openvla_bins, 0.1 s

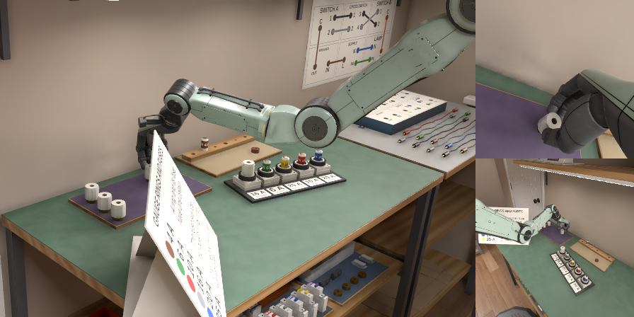R -234 20 1650, -8 92 38, -51 -37 77, 25, tips 20 33 148, 30 78 150, 8 78 150, -13 49 73. Base. Camera 723, 8 -92 -38

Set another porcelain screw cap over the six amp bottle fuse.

129 124 126 128 127 128 23 128 128 128 128 128 128 128 128 128 128 129 127 128 128 128
